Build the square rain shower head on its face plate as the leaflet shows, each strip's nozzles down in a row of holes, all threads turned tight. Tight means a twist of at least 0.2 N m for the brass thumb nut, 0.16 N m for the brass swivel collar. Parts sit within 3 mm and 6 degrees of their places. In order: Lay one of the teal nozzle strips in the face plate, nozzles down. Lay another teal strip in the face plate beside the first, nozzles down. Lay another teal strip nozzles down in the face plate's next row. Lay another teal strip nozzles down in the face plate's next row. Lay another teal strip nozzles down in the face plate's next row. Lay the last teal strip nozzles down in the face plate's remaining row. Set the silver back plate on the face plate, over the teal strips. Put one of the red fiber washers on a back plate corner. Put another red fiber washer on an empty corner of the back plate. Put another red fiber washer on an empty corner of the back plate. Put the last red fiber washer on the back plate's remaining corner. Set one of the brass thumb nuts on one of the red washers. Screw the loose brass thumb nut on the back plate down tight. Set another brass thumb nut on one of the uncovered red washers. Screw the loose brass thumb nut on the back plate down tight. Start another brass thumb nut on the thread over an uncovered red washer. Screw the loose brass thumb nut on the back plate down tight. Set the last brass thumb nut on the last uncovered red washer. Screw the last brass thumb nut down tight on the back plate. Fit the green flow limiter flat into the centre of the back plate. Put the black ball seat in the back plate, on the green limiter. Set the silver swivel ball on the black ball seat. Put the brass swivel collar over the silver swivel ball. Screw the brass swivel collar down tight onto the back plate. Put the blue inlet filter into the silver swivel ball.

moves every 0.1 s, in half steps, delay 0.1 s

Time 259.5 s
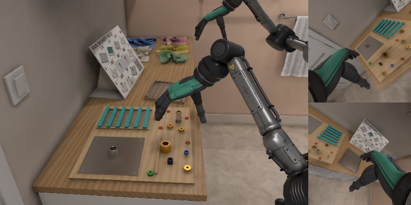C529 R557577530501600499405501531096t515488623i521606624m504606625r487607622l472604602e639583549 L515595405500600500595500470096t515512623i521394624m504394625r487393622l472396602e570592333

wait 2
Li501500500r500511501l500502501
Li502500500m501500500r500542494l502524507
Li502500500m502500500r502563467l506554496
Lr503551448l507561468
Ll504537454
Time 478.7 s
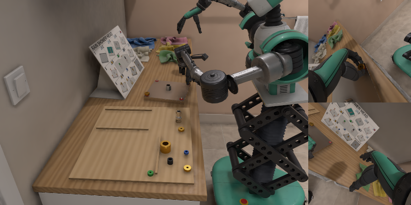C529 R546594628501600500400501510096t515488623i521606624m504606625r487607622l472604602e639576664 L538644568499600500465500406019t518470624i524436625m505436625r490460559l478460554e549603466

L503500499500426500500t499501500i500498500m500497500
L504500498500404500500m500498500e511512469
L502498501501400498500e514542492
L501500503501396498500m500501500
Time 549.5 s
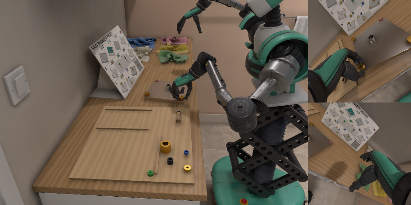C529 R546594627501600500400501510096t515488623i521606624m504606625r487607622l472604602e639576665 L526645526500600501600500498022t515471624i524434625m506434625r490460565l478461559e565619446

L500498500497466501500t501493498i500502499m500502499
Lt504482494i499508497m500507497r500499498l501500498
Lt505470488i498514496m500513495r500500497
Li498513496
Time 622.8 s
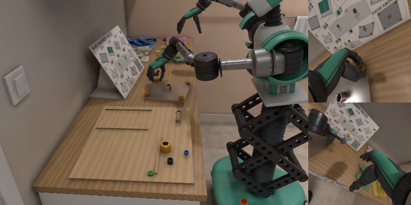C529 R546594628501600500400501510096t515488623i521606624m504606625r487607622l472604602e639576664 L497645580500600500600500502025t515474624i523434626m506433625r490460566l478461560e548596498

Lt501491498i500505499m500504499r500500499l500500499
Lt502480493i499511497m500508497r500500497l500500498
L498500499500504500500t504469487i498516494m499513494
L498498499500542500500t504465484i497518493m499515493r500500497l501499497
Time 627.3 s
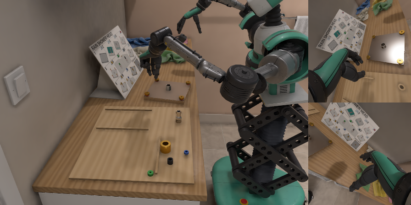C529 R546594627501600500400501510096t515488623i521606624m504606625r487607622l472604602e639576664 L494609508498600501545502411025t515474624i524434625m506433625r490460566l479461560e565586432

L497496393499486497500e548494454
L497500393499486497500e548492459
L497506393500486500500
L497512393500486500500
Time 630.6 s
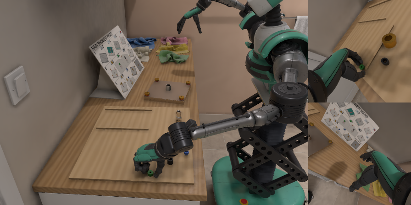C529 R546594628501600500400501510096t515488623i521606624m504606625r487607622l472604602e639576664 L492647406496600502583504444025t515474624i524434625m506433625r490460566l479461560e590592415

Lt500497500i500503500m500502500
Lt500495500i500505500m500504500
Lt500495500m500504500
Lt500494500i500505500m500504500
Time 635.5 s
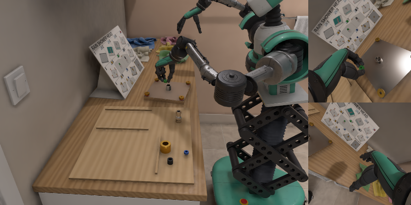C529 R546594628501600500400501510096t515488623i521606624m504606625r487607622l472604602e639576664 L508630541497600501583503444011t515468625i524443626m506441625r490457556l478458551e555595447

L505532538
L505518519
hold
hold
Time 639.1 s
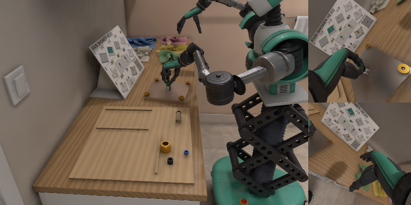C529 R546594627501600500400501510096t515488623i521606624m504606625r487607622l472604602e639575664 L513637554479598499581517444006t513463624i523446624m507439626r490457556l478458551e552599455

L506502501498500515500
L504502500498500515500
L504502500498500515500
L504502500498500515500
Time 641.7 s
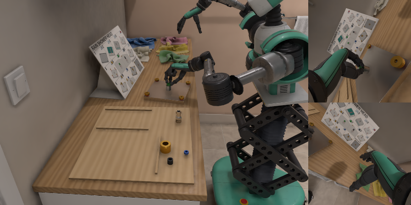C529 R546594627501600500400501510096t515488623i521606624m504606625r487607622l472604602e639576664 L514639554450586491572536441004t514463624i523449624m506439627r490457556l478458551e551601458

hold
hold
hold
Li500501500m500508496
L498498499t502496498i500497500m501505497r500501502l500501501
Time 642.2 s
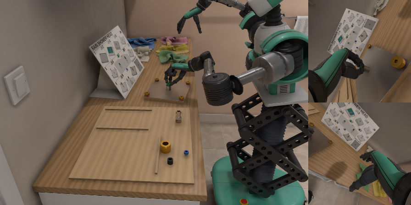C529 R546594627501600500400501510096t515488623i521606624m504606625r487607622l472604602e639576664 L514638554450586491572536441004t514463624i523449624m505439627r490457556l478458551e551601458

Lt501503500i501491501m501500498r501504504l501501503
L497498501t501509501i502487502m501496499r500502508l501502507
Lt500510502i500489502r500501507l501501505
L500500500t500507501m500496500
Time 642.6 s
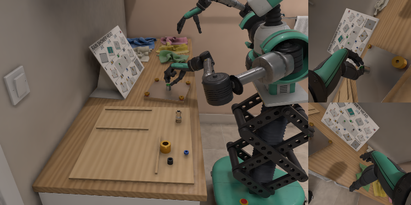C529 R546594628501600500400501510096t515488623i521606624m504606625r487607622l472604602e639576664 L514638554450586491572536441015t515468624i524439625m507437625r490460562l479460556e551601458

Li499498500r500500502l500500502
Lr500500502
Lr500500501l500500502
hold
L500498500i500499500m500499500
L500490500501500498500
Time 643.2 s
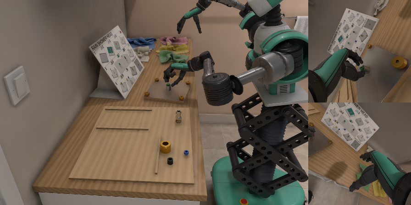C529 R546594628501600500400501510096t515488623i521606624m504606625r487607622l472604602e639576664 L514638554450586491572536441022t515472624i523435626m507434625r490460566l478461559e551601458

L500484500501500494500
L498488499502500489500
L498492499503500488500
L498496499504500486500
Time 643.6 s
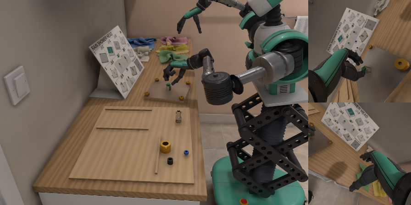C529 R546594628501600500400501510096t515488623i521606624m504606625r487607622l472604602e639576664 L514636554454589492574533441023t515472624i523434626m507433625r490460566l478461559e551600457

L498496499504500486500
L497496498504500486500
L496494500504500486500
L497496501504500486500
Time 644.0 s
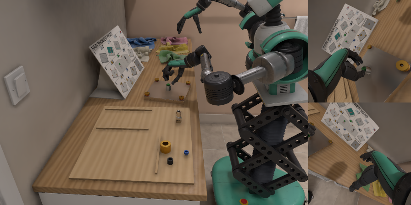C529 R546594628501600500400501510096t515488623i521606624m504606625r487607622l472604602e639576664 L514636554464593495577526442023t515472624i523434626m507433625r490460566l478461559e552600456

L498496499503500488500
L497496498503500488500
L497494498504500486500
L498496499504500486500
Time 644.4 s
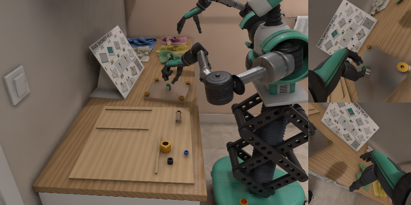C529 R546594628501600500400501510096t515488623i521606624m504606625r487607622l472604602e639576664 L513635554474596497580520443023t515472624i523434626m507433625r490460566l478461559e552599456

L498496499504500486500
L498496499502500485500
L497496501502500485500
L496494500504500486500e498490499
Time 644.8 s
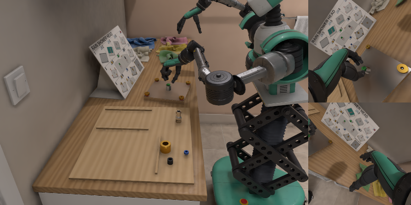C529 R546594628501600500400501510096t515488623i521606624m504606625r487607622l472604602e639576664 L513634554485599499581512443023t515472624i523434626m507433625r490460566l478461559e552599456

L498496499504500486500
L497496498503498488500
L498496499503500490500
L500496500501500494500
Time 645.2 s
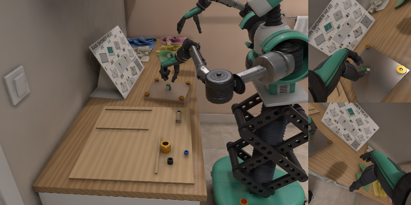C529 R546594628501600500400501510096t515488623i521606624m504606625r487607622l472604602e639576664 L513634554494600502583506444023t515472624i523434626m507433625r490460566l478461559e552597455

L500498500
hold
hold
hold
L503504490
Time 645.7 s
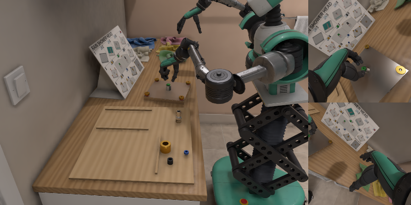C529 R546594628501600500400501510096t515488623i521606624m504606625r487607622l472604602e639576664 L513633554496600502583504444023t515472624i523434626m507433625r490460566l478461559e552597456

L505508480
L506508475
L504506477
L504504486
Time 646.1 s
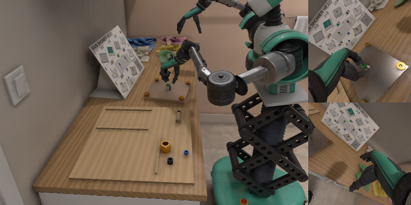C529 R546594627501600500400501510096t515488623i521606624m504606625r487607622l472604602e639576664 L514635550496600502583504444023t515472624i523434626m507433625r490460566l478461559e554598451

hold
hold
L500500500
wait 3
L501502498
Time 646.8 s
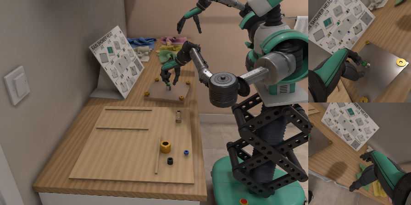C529 R546594627501600500400501510096t515488623i521606624m504606625r487607622l472604602e639576664 L514635549496600502583504444023t515472624i523434626m507433625r490460566l478461559e554598450

L501504498
L501506498
L500504496
L500502496
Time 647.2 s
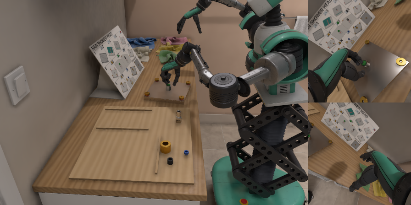C529 R546594628501600500400501510096t515488623i521606624m504606625r487607622l472604602e639576664 L514636548496600502583504444023t515472624i523434626m507433625r490460566l478461559e554599450

L501502494
L500504493
hold
L500500500500500500500
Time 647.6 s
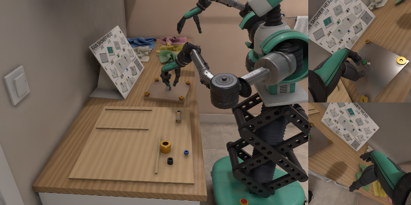C529 R546594628501600500400501510096t515488623i521606624m504606625r487607622l472604602e639576664 L514636547496600503583505444024t515472624i524433626m507433625r490460566l478461559e555599449

hold
hold
Li501500499
hold
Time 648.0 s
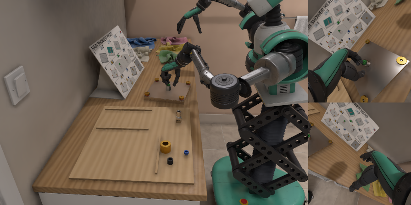C529 R546594628501600500400501510096t515488623i521606624m504606625r487607622l472604602e639576664 L514636547496600503583505444024t515472624i523434626m507433625r490460566l478461559e555599449

hold
L498490503498498499500
L497484505497496501500i499500501
L497488505495492501500
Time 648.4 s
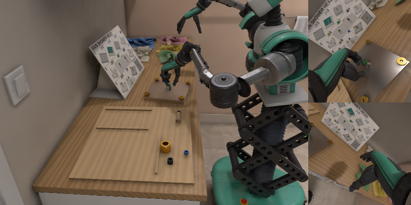C529 R546594627501600500400501510096t515488623i521606624m504606625r487607622l472604602e639576664 L514635548496600502583504445024t515472624i524433625m507433625r490460566l478461559e554598450

L498496503493486500500
L501498503492486502500
L499498502492486502500
L498498503492486502500
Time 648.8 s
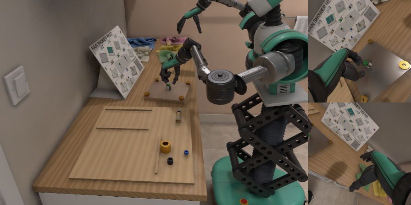C529 R546594628501600500400501510096t515488623i521606624m504606625r487607622l472604602e639576664 L514634548495600495589502454024t515472624i523434626m507433625r490460566l478461559e552597455

L500498504492486502500
L500498504492486502500
L500500504490486501500
L498500503490486501500
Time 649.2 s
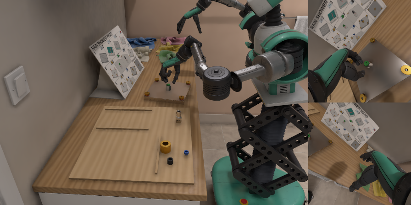C529 R546594628501600500400501510096t515488623i521606624m504606625r487607622l472604602e639576664 L513634549495599488593500463024t515472624i523434626m507433625r490460566l478461559e549596461

L498500503492486502500
L498500503492486502500
L498500503490486501500
L497500505490486501500
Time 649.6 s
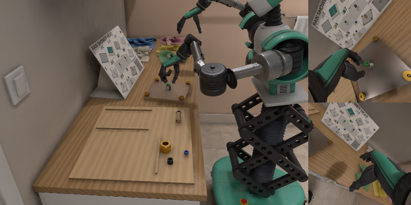C529 R546594627501600500400501510096t515488623i521606624m504606625r487607622l472604602e639576664 L513634549496598481596499474024t515472624i523434626m507433625r490460566l478461559e548595467

L497500505492486502500
L498500503492486502500
L498500503492486502500
L497500505492486502500
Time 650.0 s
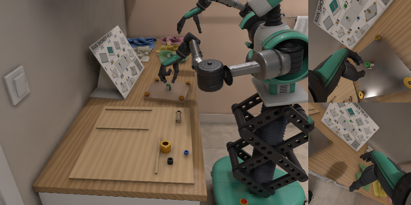C529 R546594628501600500400501510096t515488623i521606624m504606625r487607622l472604602e639576664 L512634550497597475599499484024t515472624i523434626m507433625r490460566l478461559e546594473

L499500506492486502500e496488530
L500500504490486501500
L498498503492486502500e497482528
L498500503493488500500
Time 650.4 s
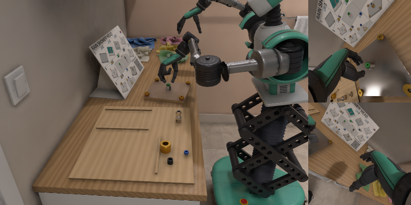C529 R546594628501600500400501510096t515488623i521606624m504606625r487607622l472604602e639576664 L512634551499595469600499495024t515472624i523434626m507433625r490460566l478461559e546591480

L498498503495490501500e498480522
L499500502496494502500
hold
hold
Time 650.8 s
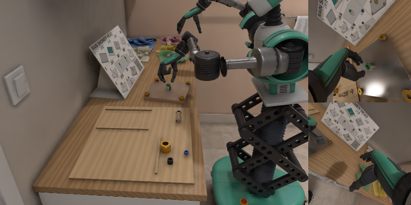C529 R546594628501600500400501510096t515488623i521606624m504606625r487607622l472604602e639576664 L512634551500594466600500500024t515472624i523434626m507433625r490460566l478461559e545589483

hold
Lt500502500i500498500m500501500
Lt499510502i499488502m499507496
Lt500523502i497474502m498519478
Lt500533499i493467498m499521462
Lt501530497i493474496m502514461
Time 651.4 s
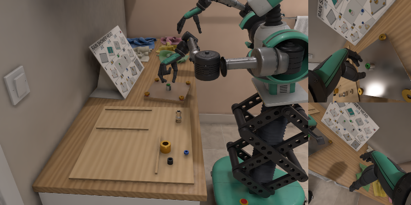C529 R546594628501600500400501510096t515488623i521606624m504606625r487607622l472604602e639576664 L512634551500594466600500500041t515488627i522414628m503448611r490460566l478461559e545589483

Lm501502474
Lm500500487
hold
Lm500501497
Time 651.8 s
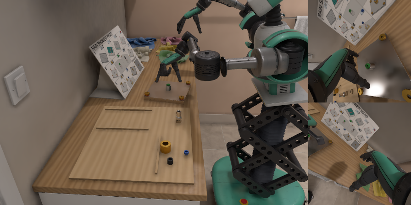C529 R546594628501600500400501510096t515488623i521606624m504606625r487607622l472604602e639576664 L512634551500594466600500500072t515512623i516395624m506456576r490460566l478461559e545589483

L500504500t500490501i500505501
L502516501t500484501i500510501
L502524501501500498500t500485499i500511501
L500524500t499489493i499513496
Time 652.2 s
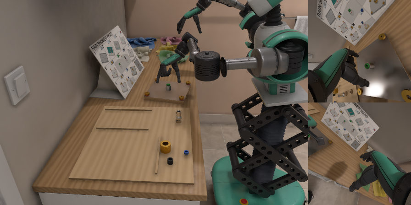C529 R546594628501600500400501510096t515488623i521606624m504606625r487607622l472604602e639576664 L512636551500594466600500500055t516500624i516403625m506456574r490460566l478461559e546590483

L501518498t500488485i499513488
L501508498t501490485i501514483
Lt501491489i501510487
L500500500t501489495i501510494
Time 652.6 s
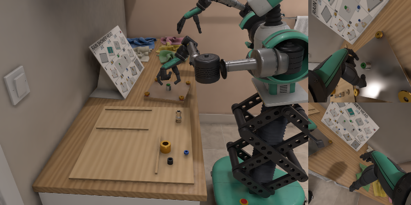C529 R546594628501600500400501510096t515488623i521606624m504606625r487607622l472604602e639576664 L512640551501594466600499500031t516485610i516421611m506456574r490460566l478461559e546592482

Lt501490498i501509499
Lt501496500i501505500
Li500504500
Lt500501500
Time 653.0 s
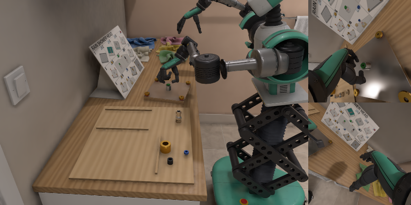C529 R546594628501600500400501510096t515488623i521606624m504606625r487607622l472604602e639576664 L512640551501594466600499500018t517476607i517430608m506456574r490460566l478461559e546592482

hold
Li500502499
Lt500496499i501505498m500500498r500500498l500500499
L500502500t500499500i500501500m500500501r501500500l500500501
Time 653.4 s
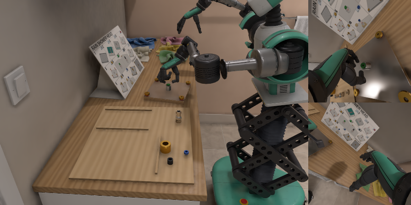C529 R546594628501600500400501510096t515488623i521606624m504606625r487607622l472604602e639576664 L512640551501594466600499500016t517476606i517433607m506456574r490460566l478461559e546592483

L499506502t500497499i500502499m500500499r500500499l501500499
L499510502t500499500i500498501m500500501r500500501l501500501
L497510501
L498510499
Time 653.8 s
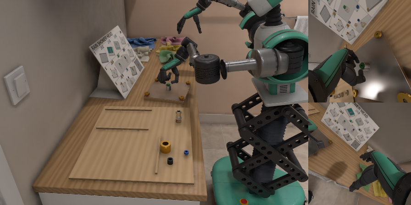C529 R546594628501600500400501510096t515488623i521606624m504606625r487607622l472604602e639576664 L511642552501594466600499500013t517474606i518433608m506457574r490460566l479461559e546593483

L500508500
L500506500
hold
hold
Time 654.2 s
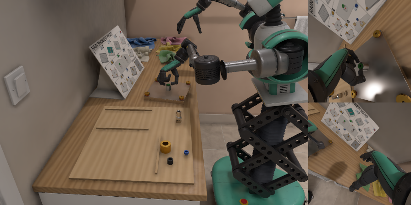C529 R546594628501600500400501510096t515488623i521606624m504606625r487607622l472604602e639576664 L511643552501594466600499500014t517474606i518433608m506457574r490460566l479461560e546593483

Li500503500
Li500505500
Li500505500
Li500505500
Lt500498500i500502499
L503500499t501496499i501504497m500500497r500500497l500500497
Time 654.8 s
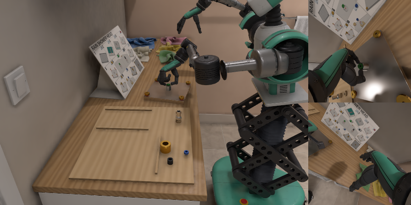C529 R546594628501600500400501510096t515488623i521606624m504606625r487607622l472604602e639576664 L511643552501594466600500500012t517474606i517436609m506457574r490460566l479461560e546593483

hold
Lt501496499i501505497m500500497r500500497
Li501505498m500500497r500500497l500500498
Lt500498500m500500497r500500497l500500498
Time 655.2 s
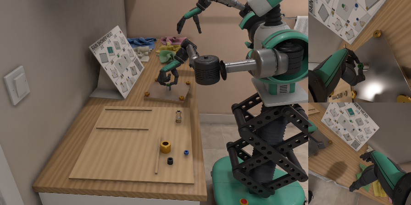C529 R546594628501600500400501510096t515488623i521606624m504606625r487607622l472604602e639576664 L511643551501594466600499500008t518470605i518436608m506456570r490460562l479460557e546593483

Lm500500497r500500497l500499498
Lm500500497r500499497l500499498
Lm500500497l500499498
Li500504499
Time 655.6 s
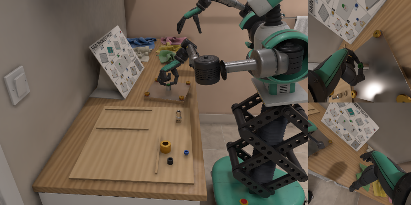C529 R546594628501600500400501510096t515488623i521606624m504606625r487607622l472604602e639576664 L511643551501594466600499500008t517469605i518436608m506456566r490459559l478459554e546593483

Lt500499500i500501500m500500501r500500501l500500501
Lt500501500i500499500m500500502r500501501
Lt500502500r500501501
Lt500503500i500498499
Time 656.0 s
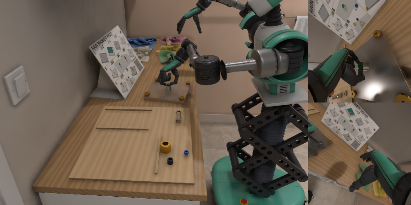C529 R546594628501600500400501510096t515488623i521606624m504606625r487607622l472604602e639576664 L512643552501594466600499500009t517470605i517435609m506456567r491460560l478459554e546593483

Lt500501500
L500500500499498502500i500499500
L501498498499498509500
L502498497500500512500
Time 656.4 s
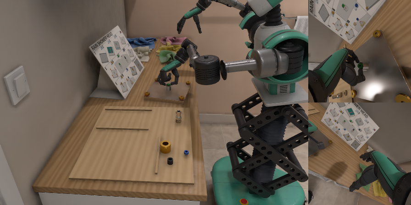C529 R546594628501600500400501510096t515488623i521606624m504606625r487607622l472604602e639576664 L512643552498594466600502501011t517471605i517433608m506456567r491460560l478459555e546593483

L501498498499500509500
L500498500500500504500
Lt500501500m500500502r500500501l500501501
Lt500498501i500503500m500500507r500500506l501502505
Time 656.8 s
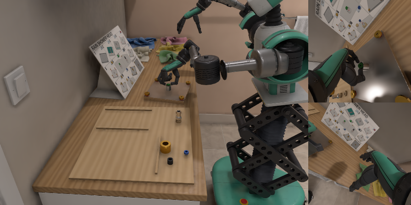C529 R546594628501600500400501510096t515488623i521606624m504606625r487607622l472604602e639576664 L511643551494594466600506501011t517471605i517433608m506456568r491460560l478460555e546593483

Lt500496501i500506500
Li501506500
Li500501499
Lt500501500i500503498
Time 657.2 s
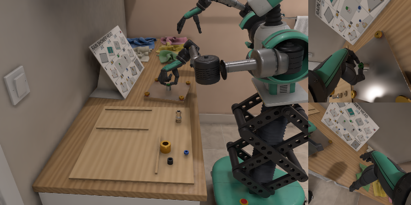C529 R546594628501600500400501510096t515488623i521606624m504606625r487607622l472604602e639576664 L511642551494594466600506501007t517469606i517436609m506457574r491460566l479461559e546593483

Lt501499499i501505497m500500498r499499498l500499498
Li501506497m500500497r500500497l501500497
Lt500498499m500500497l501500497
Lm500500497r500500497l500500497
Lt500497499i500503499m500500497r500500497
Lm500500497l500500498
